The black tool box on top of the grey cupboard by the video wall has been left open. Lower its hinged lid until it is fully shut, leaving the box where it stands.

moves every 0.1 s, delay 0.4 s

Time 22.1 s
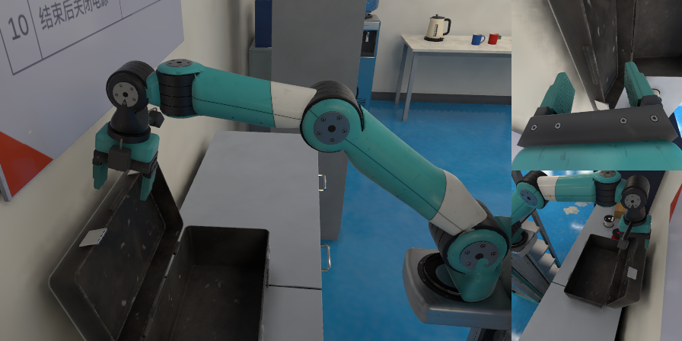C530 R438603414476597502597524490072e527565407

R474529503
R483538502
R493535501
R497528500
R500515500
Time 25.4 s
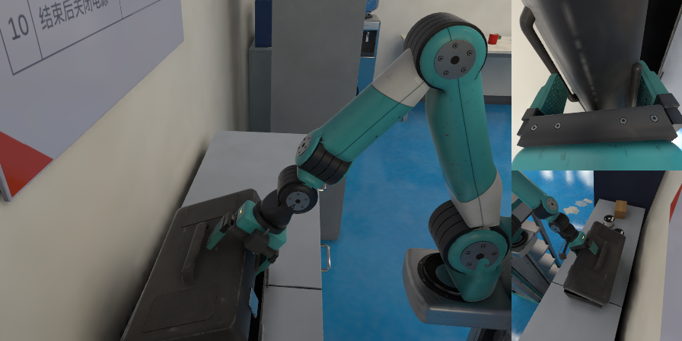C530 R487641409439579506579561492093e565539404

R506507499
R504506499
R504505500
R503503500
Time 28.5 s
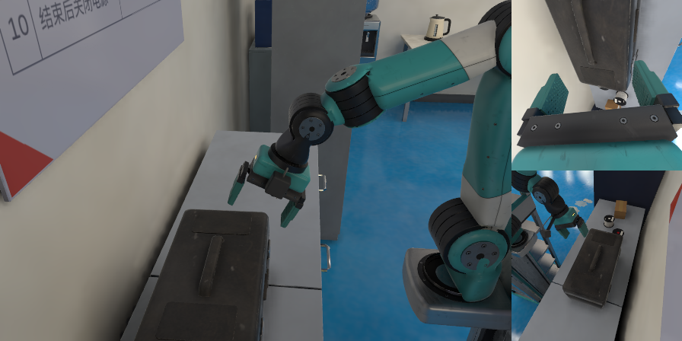C530 R498611408458590504590543491092e591534402

done
